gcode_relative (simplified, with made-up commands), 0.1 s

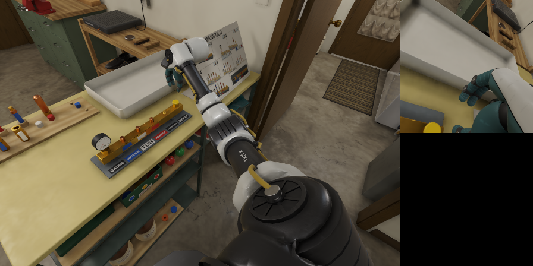R 595 -559 139, 5 -1 -100, 97 -22 5, 36, tips 14 21 124, 24 72 125, 6 73 125, -10 41 60, -22 39 55. Base. Head -50 44. Camera 76 -68 605, 41 -55 -73, -76 -64 5

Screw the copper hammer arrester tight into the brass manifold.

G91 G1 X1.6 Y-2.8 Z0.3 A0.0 B0.0 C0.0 S35.7
M100 (ring) 0.0 0.6 1.1
M100 (little) -0.1 -0.5 1.0
